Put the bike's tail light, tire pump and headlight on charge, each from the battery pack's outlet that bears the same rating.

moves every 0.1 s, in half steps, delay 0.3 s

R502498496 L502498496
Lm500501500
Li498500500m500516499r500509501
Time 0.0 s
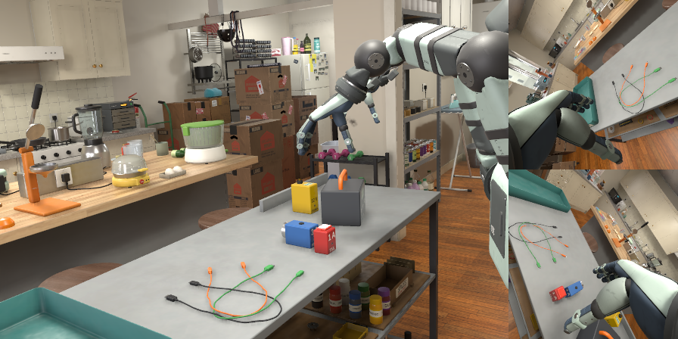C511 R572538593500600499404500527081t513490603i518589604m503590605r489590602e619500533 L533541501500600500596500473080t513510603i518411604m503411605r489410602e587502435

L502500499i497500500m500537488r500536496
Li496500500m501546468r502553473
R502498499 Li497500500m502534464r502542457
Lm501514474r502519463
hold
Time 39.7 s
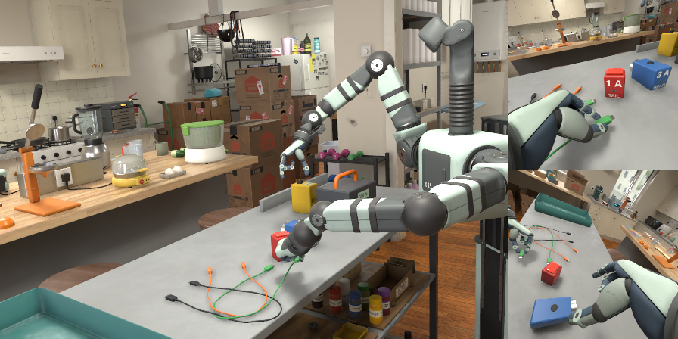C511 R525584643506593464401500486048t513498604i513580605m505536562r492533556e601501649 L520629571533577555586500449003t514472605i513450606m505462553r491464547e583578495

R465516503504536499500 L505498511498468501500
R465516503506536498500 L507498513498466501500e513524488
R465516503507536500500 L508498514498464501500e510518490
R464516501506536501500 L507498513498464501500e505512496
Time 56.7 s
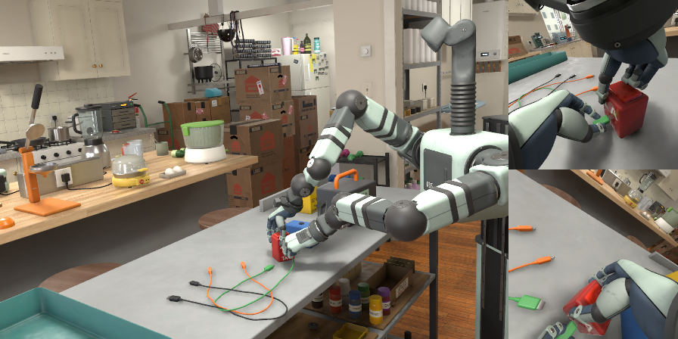C511 R506626605485596478447511584034t515504604i514561605m505539552r492536547e570529615 L517633593476578558594503535001t513470604i513451606m505462553r491464547e577586510

R513530483 L501498522503500498500
R512530482 L499500523503500498500
R513530481 L499500526t509466479i510539474
hold
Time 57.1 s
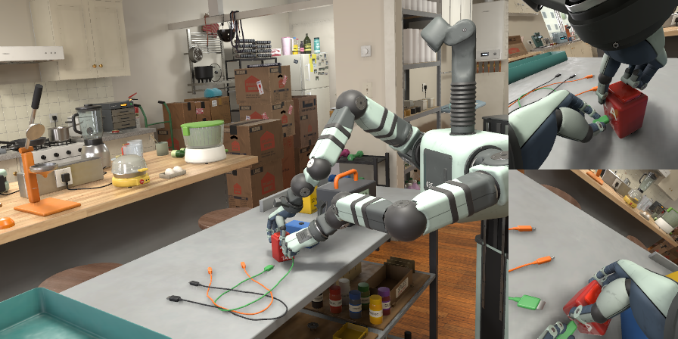C511 R506626605485596479447510584034t515504604i514561605m505539552r492536547e570529615 L517633594476578558594503535000t513468603i513450606m505462553r491464547e577586511

hold
hold
hold
hold
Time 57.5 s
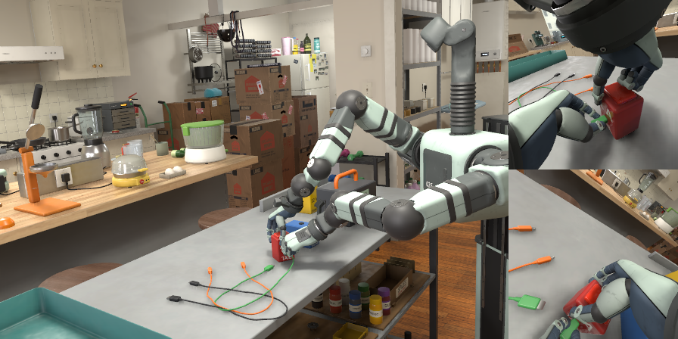C511 R507626605485597479447510584033t514504604i514561605m505539552r492536547e570529615 L517633595476578558593502536000t514468603i513449606m505462553r491464547e577586513

R511530485t501537493i503468488 L499500513t507470484i508535479
Rt501532495i503472490 L499500508501504502500t506474487i507532482
R509528491t500529496i502474491 L498500501t506476489i507530485
R506524495t500527497i499476492 L499500498t505477489i506528486
R506524501t500525498i495488496 L499500498500502500500t505478490i506526487
R507524503t501524498i498489496 L499500498t504478491i505525488
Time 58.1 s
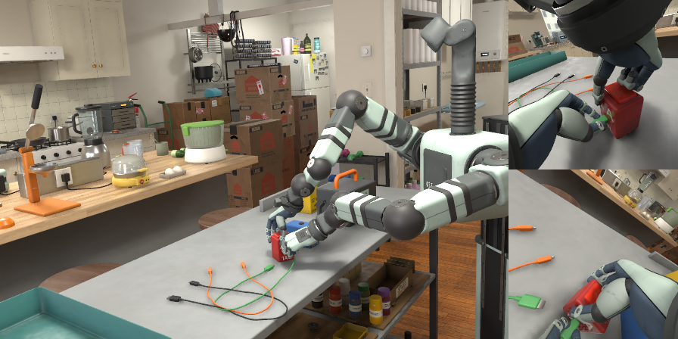C511 R506626604485596478446511584028t514505604i519553603m505539551r492536547e570529615 L517633595476578559594502535001t515470604i513450606m505462553r491464547e577586512

R508522504t501524498 Lt504479491
Rt501523498i499490496 Li505524489
Ri499491497 Lt504479491i505523489
Lt503480492
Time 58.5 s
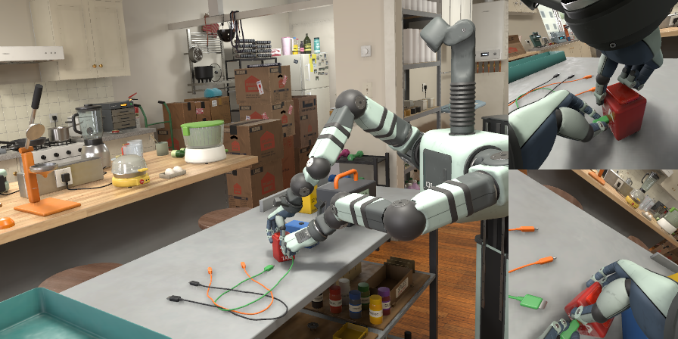C511 R506626604485596477446512583029t513504604i516552603m505539551r492536547e570529616 L517633594477578559594502534001t515470604i513451606m505462553r491464547e577586511

Rt501522498
Rt501522499
Ri500491497
L501498502
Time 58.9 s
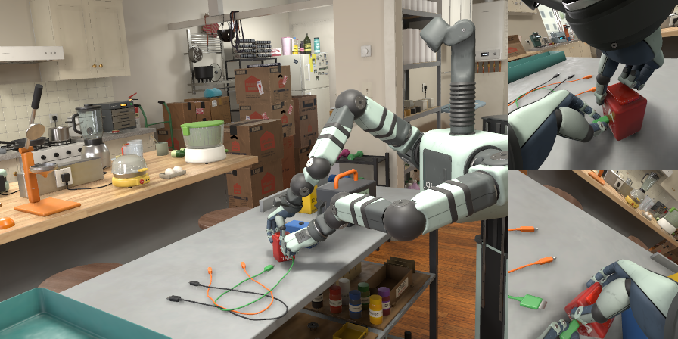C511 R506626605485596477446511583029t513504604i515553603m505539550r492536547e570528616 L516633594477578559594502534002t515471604i513451606m505462553r491464547e577586511

hold
hold
Rt501516500i500494498 Lt502485494i503517493
Rt500506500i500498499m500500501 Lt501495498i501506498
Rt500499500i500501500 Lt500501500i500499500
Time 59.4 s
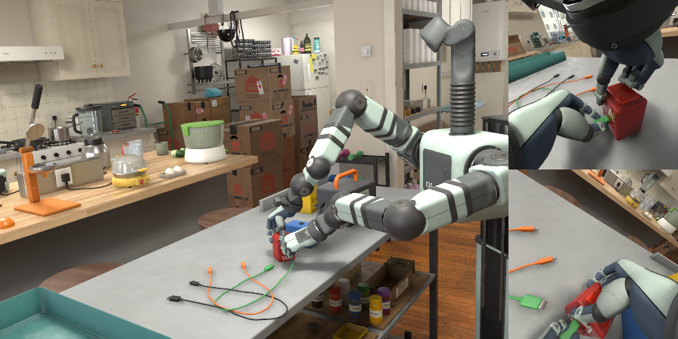C511 R506626605485596477446511583030t513503604i516553603m505539550r492536547e570528616 L517633594477578559594502534002t515471604i513451606m505462553r491464547e577586511

Rm500500501
Rm500500501
Rt499501500i499502500 Lt501501500i500500499
Rt499500500i499506501m500500502r500500501 Lt501503500i500498500
Rt499496500i499515502m500499506r500499503 Lt500507500i500493500m500501502r500501502
Rt498493500i497527501m500497508r500498505 Lt498509500i499490500m500501503r500501504
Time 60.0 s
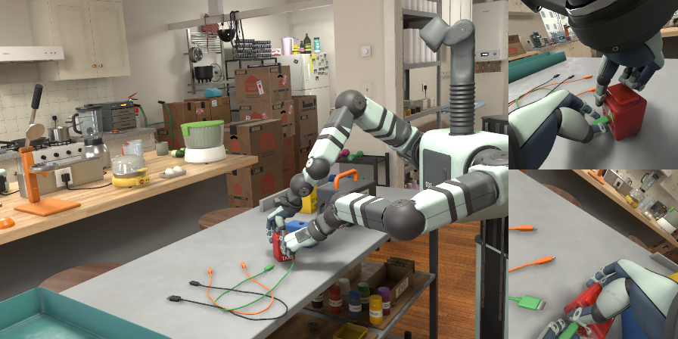C511 R506626605486596478446511584034t514500604i516553603m506539550r492536547e570529616 L516633594477578559594502534005t515473605i513448606m505462553r491464547e577586511

Rt498492499i497529499m500499510r500498505 Lt498508500i500491500m500501506r500501504
Ri498513500m499499512r500499505 Lt498505500m500500505r500501505
R506520495t498498499i499500500m499500512r500500505 Li500498500m500500505r500501504
Ri500495501m499502516r500500506 Lm500500504r500501503
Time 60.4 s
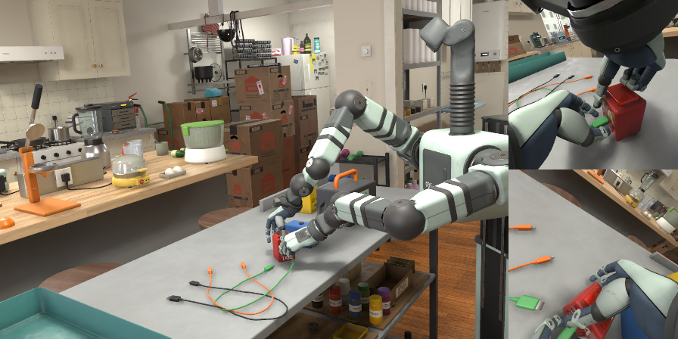C511 R506626606486596478447511584055t514491604i513580605m506537552r492534551e570529616 L517633594477578559594502534018t514481605i513439606m505463556r491465551e577585511

Rt500502501m499502516r500500504 Lr500500502
Rt500503501m499503515r500500504
Rt501504501m500504515
Rt501504501m500504514
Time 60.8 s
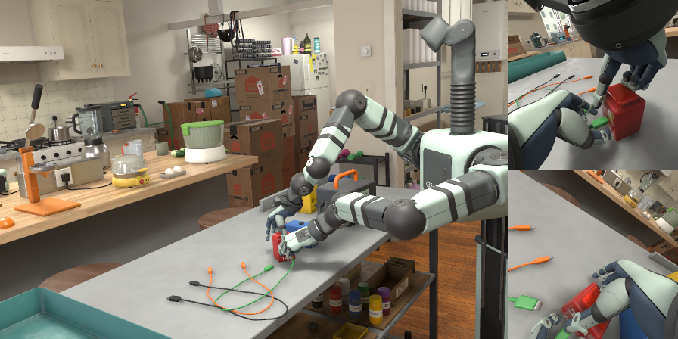C511 R506625606486597478447511584055t512490603i512580605m505535558r492534556e570528616 L517633594477578559594502534021t513484605i513437606m505463562r491466555e577586511

Rt500506502
hold
Rt499506502r500500499
hold
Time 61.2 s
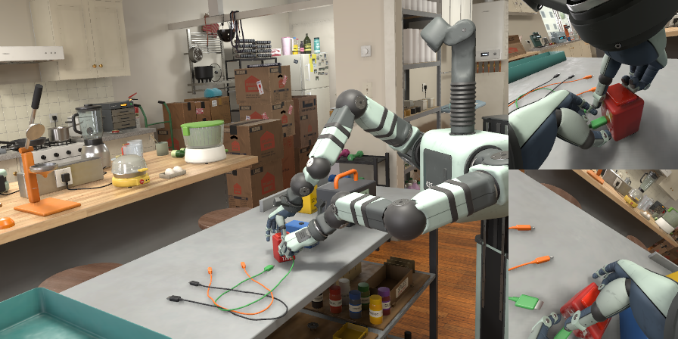C511 R507626606486597478447511584055t513491604i513580605m505537564r492534558e570529616 L517633594477578559594502534021t513484605i513437606m505463562r491466555e577586511

Rt499508502m500503508
Rt499509502r500499499
Rt499509502
Rt499509501m499502507r500499498
Rt499509501
Rm499502506r500499498
Rm500501506r500499498
Rt497507502r500498498
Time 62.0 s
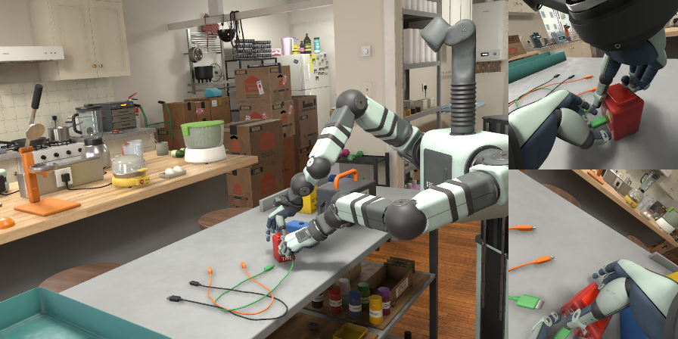C511 R507626605486597478447511584052t514494604i513580605m505537564r492535557e570529616 L517633594477578559594502534021t513484605i513437606m505463562r491466555e577586511

R504520495m500501506
R504514495m500501505
R501504494 L500498500
R499492496t497509502 L500494497
R499474496t497509501m500499502r500500501 L504484492
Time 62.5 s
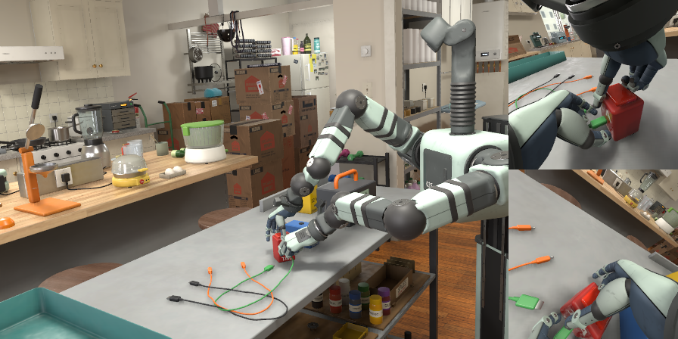C511 R507625605486597478447511584053t513493604i513580605m505537564r491533554e570528616 L517633594477578559594502534021t513484605i513437606m505463562r491466555e577586511

R500458497m500498501r500501501 L507474490
R503450500m500498498 L511464487
R504450502t501495499m500499496 L510460483e503488483
R505454506501494502500t502493499m500500496 L498462477
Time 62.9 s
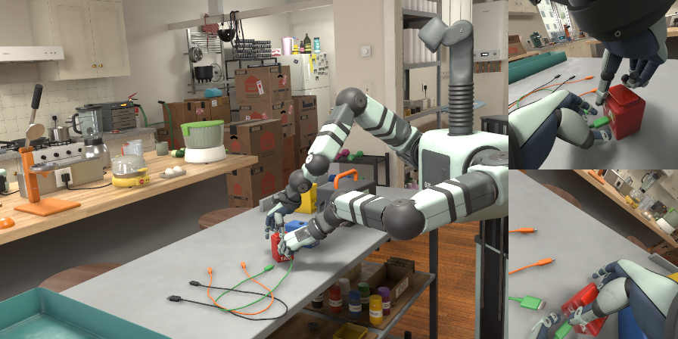C511 R506619604487597478447512584044t510502606i513580605m505537568r491533555e573525616 L517629592477578559594502534021t513484605i513437606m505463562r491466555e577584509

R508458514500488503500t502495499m500500497 L486470471
R512464523501480504500t501499500 L469480458502500499500
R518468531502474506500t501501500m500500499 L455490448503502498500
R521470536500468507500t500502500 L447496444
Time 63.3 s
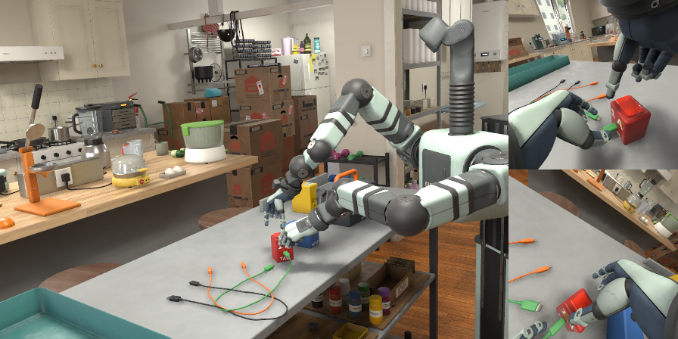C511 R507611606487596477443511581049t512497605i513580605m505536563r491534555e577519619 L516622587477578559594502534021t513484605i513437606m505463562r491466555e578580505

R523472538500466507500t500502500 L448500446502500499500
R524474540500464507500 L461500459e506508491
R524474540502464506500 L473500473e504510495
R523474542502466506500 L488502487e500502500
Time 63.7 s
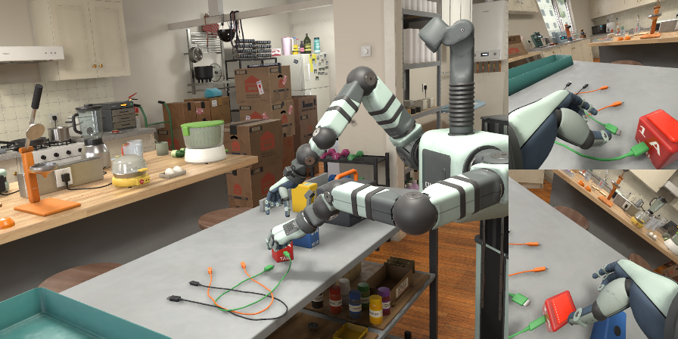C511 R511603614487596474423507564047t512499605i513580605m505536563r491534555e584510630 L504621575479577560594500533021t513484605i513437606m505463562r491466555e580578500

R522474541500466507500
R522472541499464506500
R522472541498464504500
R524474540497464502500
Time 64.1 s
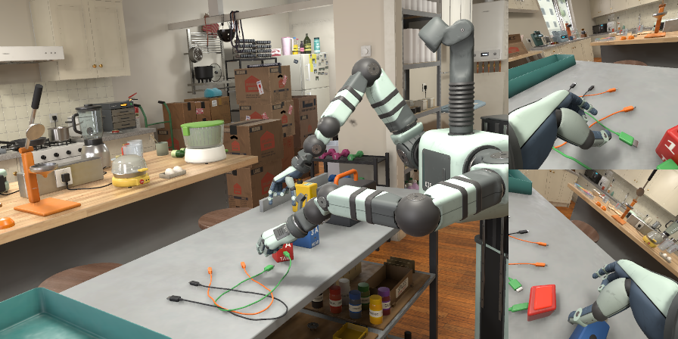C511 R516598623489595472409502541047t512499605i513580605m505536563r491534555e591506646 L501622572479577560594500533021t513484605i513437606m505463562r491466555e581579499

R523476538497466500500e533516590
R518482529499470498500e518548620 L502498499
R515482524497476500500e504584642
R513482525497480500500e502594622
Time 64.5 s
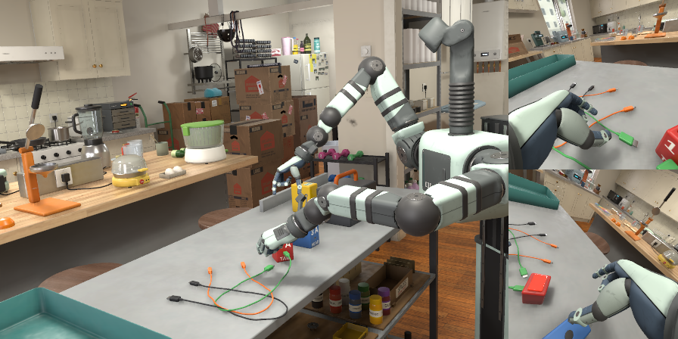C511 R520593630494594468402500518047t512499605i513580605m505536563r491534555e600506666 L501622572479577560594500533021t513484605i513437606m505463562r491466555e581579499

R514482527497478500500e502598598
R520478530497472500500e503606586
R522474534497468500500e506598567
R521476532497468500500e506574543
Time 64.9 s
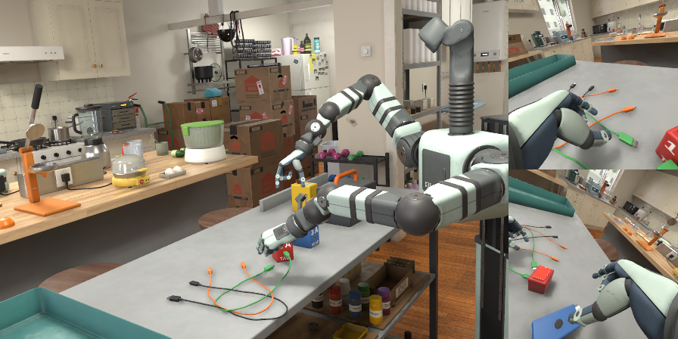C511 R524589636501594465400500498047t512499605i513580605m505536563r491534555e602526693 L501622572479577560594500534021t513484605i513437606m505463562r491466555e581579499

R518482524497474500500e502548523
R512486516497484500500e501524512
R507492507499492498500e498510504
R506496501500496500500
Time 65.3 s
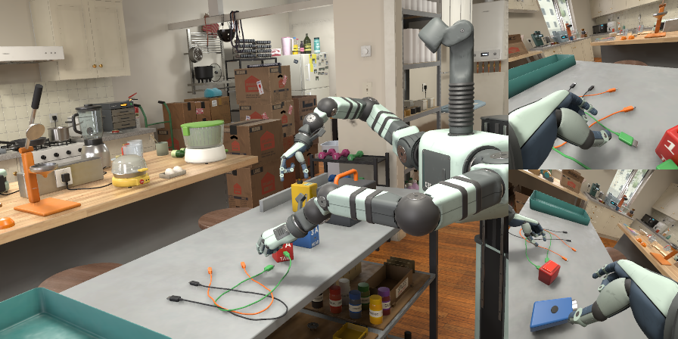C511 R527585642508593464402499478047t512499605i513580605m505536563r491534555e604543704 L501621572479577560594500533021t513484605i513437606m505463562r491466555e581579499

hold
hold
hold
hold
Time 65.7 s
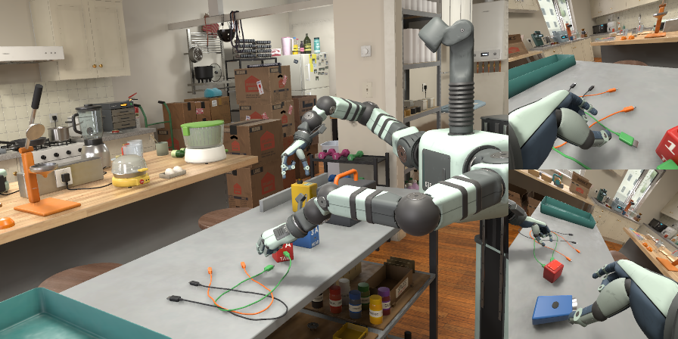C511 R528584644509593463403499474047t512499605i513580605m505536563r491534555e604545705 L501622572479577560594500534021t513484605i513437606m505463562r491466555e581579499

L503498498
R502498496 L505496496
hold
L503498498
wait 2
B502502497
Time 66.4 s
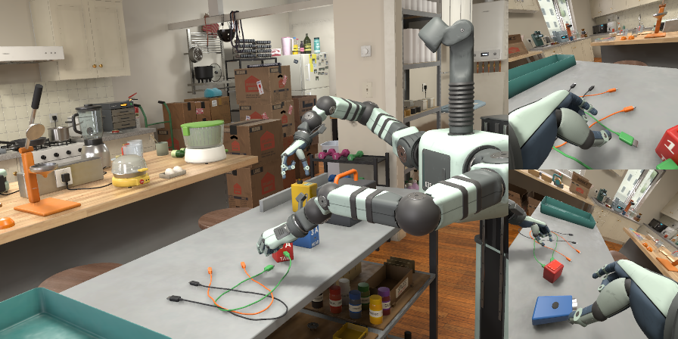C511 R528584643509593463403500474047t512499605i513580605m505536563r491534555e604545705 L501621572479577560594500533021t513484605i513437606m505463562r491466555e581579499

B509510484
B519521467
R499500491502500499500 B528530452
B534536442
R499498496 B537539438
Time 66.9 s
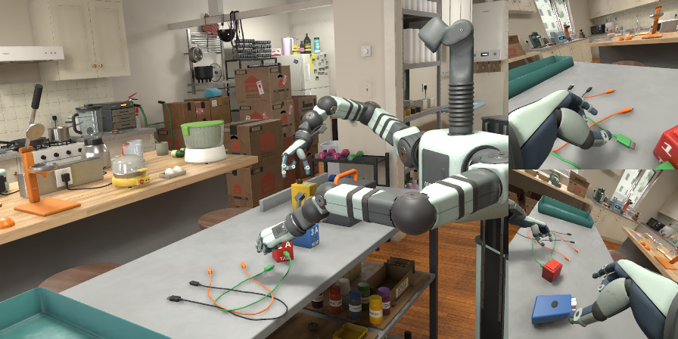C511 R528584646507592463402499479047t512499605i513580605m505536563r491534555e606545702 L498621576481577561596501529021t513484605i513437606m505463562r491466555e574579497

B535537441
B529531450
B520522464
B510511482
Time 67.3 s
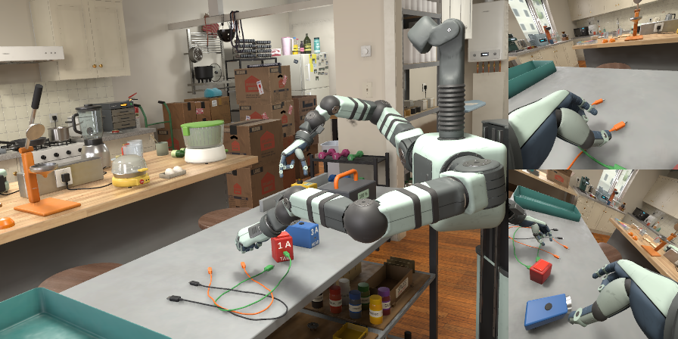C511 R526584647501593463400500497047t512499605i513580605m505536563r491534555e614545690 L484622584493577564599500511021t513484605i513437606m505463562r491466555e545579495

hold
hold
hold
hold
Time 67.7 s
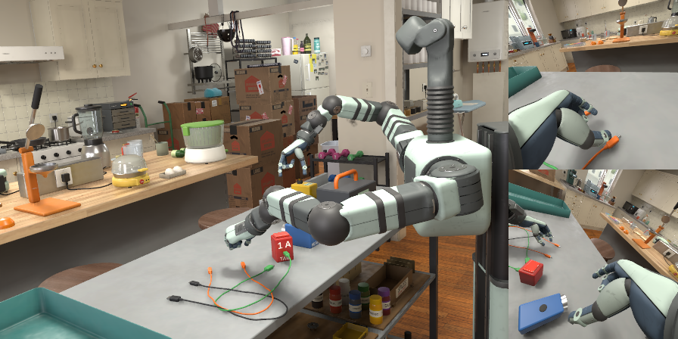C511 R526584649499593462400500503047t512499605i513580605m505536563r491534555e617545686 L480621589497577564600500504021t513484605i513437606m505463562r491466555e535579496

hold
hold
hold
hold
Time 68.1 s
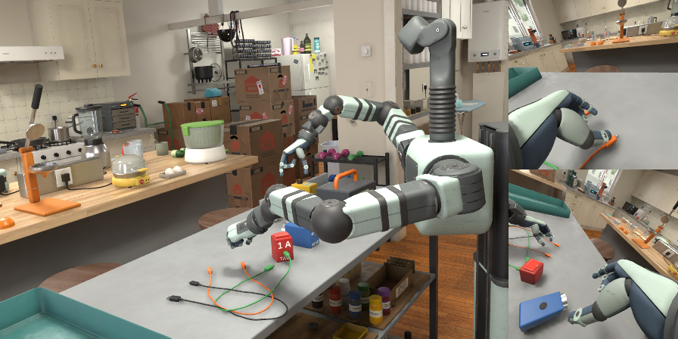C511 R526584650499593462400500503047t512499605i513580605m505536563r491534555e617545686 L480621589497577564600500504021t513484605i513437606m505463562r491466555e535579496

L501498494500496500500
L493500487500492500500
L488502479500484500500
L483502473500478500500
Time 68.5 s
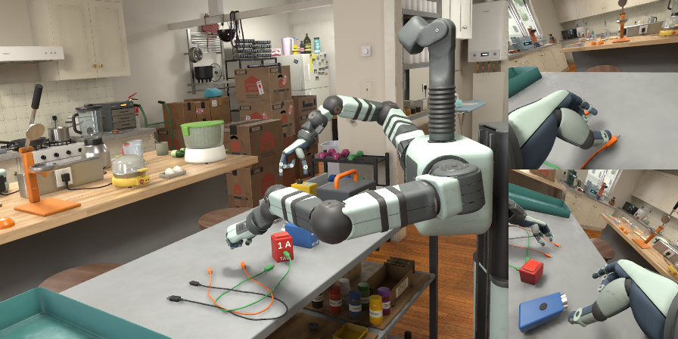C511 R527584650499593462400500503047t512499605i513580605m505536563r491534555e617545686 L480621589496577564600500506021t513484605i513437606m505463562r491466555e535579496

L481504467500472500500
L476504463501466502500
L475504462501466502500
L473504460500466500500
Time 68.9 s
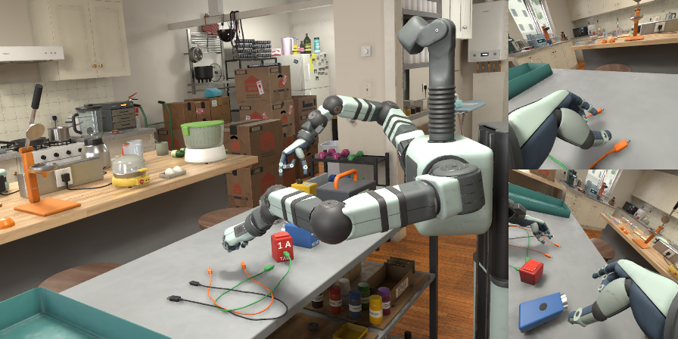C511 R526584650499593462400500503047t512499605i513580605m505536563r491534555e617545686 L475622582484577562597500524021t513484605i513437606m505463562r491466555e535579496

L475506462500466500500
L476506463500466500500e498512521
L475504462500466500500e499516523
L475504462500466500500e499512526
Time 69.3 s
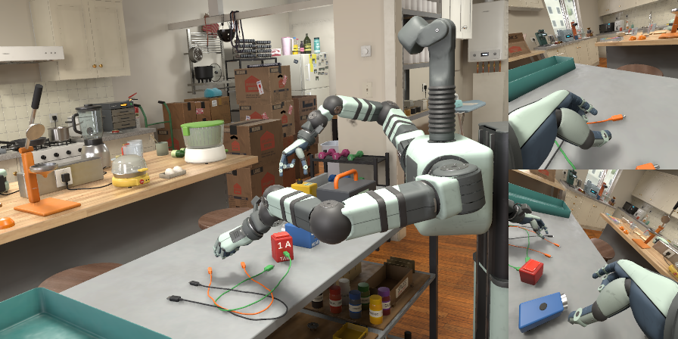C511 R526584650499593462400500503047t512499605i513580605m505536563r491534555e617545686 L469623575471577557589500546021t513484605i513437606m505463562r491466555e535580498

L473506463500466500500e497506530
L474508464500466500500
L477512472500472500500
L479520481500478500500
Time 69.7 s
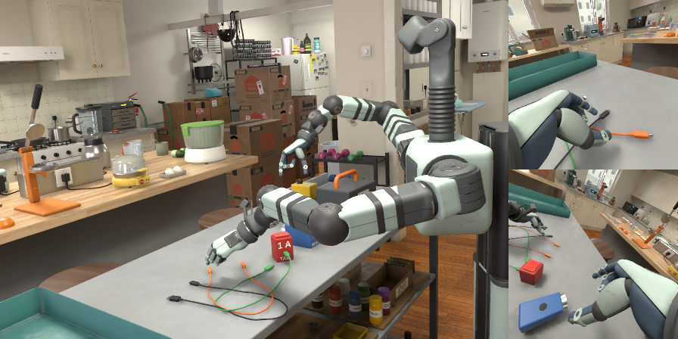C511 R526584649499593462400500503047t512499605i513580605m505536563r491534555e617545686 L463625567457577548574500567021t513484605i513437606m505463562r491466555e534582503

L483526490500486500500
L488528497500492500500
L493522500
L496514501
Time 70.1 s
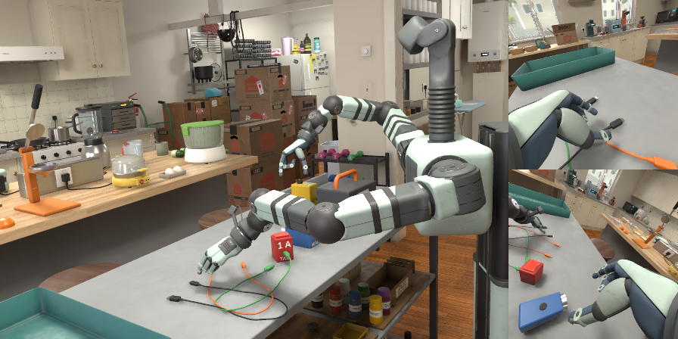C511 R526584650499593462400500503047t512499605i513580605m505536563r491534555e617545686 L457629562450577540562500579021t513484605i513437606m505463562r491466555e534584508

L500506500
hold
hold
L497504500t500496500i500505500
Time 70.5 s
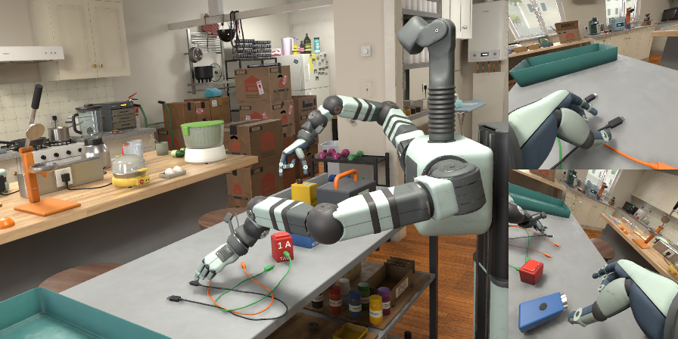C511 R526584650499593462400500503047t512499605i513580605m505536563r491534555e617545686 L456633563449577539561500579021t513484605i513437606m505463562r491466555e534584510

L492510503501498502500i500505499
L484516509501496502500t500490498i501510498m500500498r500500499
L481522511500494500500t500498500i500502500m499500500r501500500
L483524510t500496499i500504499m499500500r500500499
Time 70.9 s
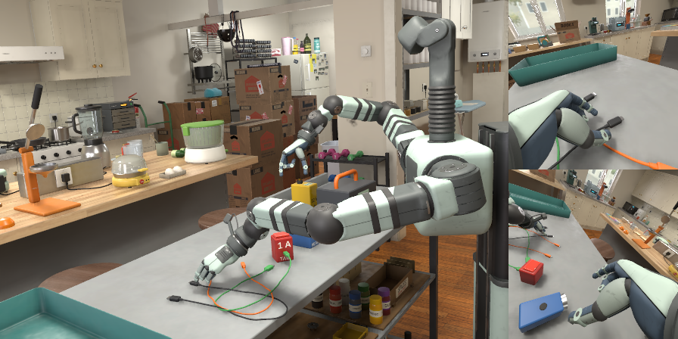C511 R526584649499593462400500503047t512499605i513580605m505536563r491534555e617545686 L454635564449576539560500580015t513480605i513442605m505463562r491466555e534585511

L487522507500498500500t499502501i499497501m500500501r500500501
L492514503
L497510500t499503501
Lt499503500
